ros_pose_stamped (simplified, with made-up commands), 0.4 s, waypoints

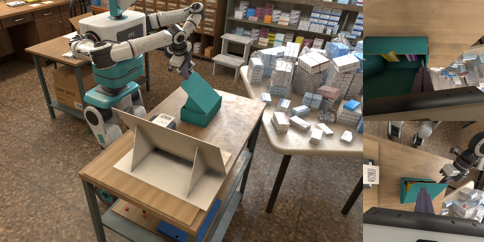R 481 -13 228, -2 42 -91, -5 90 42, 0. L 506 143 116, 79 4 -61, -15 98 -12, 2. Base. Camera 1050 -1058 811, -40 71 -58, 86 51 3
right_pose: {position: {x: 0.4810, y: -0.0133, z: 0.2284}, orientation: {x: 0.028, y: -0.976, z: -0.217, w: 0.006}}
right_gripper: {position: 0.0000}
left_pose: {position: {x: 0.5059, y: 0.1428, z: 0.1155}, orientation: {x: -0.092, y: 0.891, z: -0.021, w: 0.444}}
left_gripper: {position: 0.0017}
base: {forward: 0.0000, left: 0.0000, turn_left: 0.000}

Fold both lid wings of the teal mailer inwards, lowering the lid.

right_pose: {position: {x: 0.4813, y: 0.0182, z: 0.2016}, orientation: {x: 0.028, y: -0.976, z: -0.217, w: 0.005}}
left_pose: {position: {x: 0.5050, y: 0.1428, z: 0.1164}, orientation: {x: -0.092, y: 0.889, z: -0.021, w: 0.447}}
left_gripper: {position: 0.0157}
base: {forward: 0.0000, left: 0.0001, turn_left: 0.000}
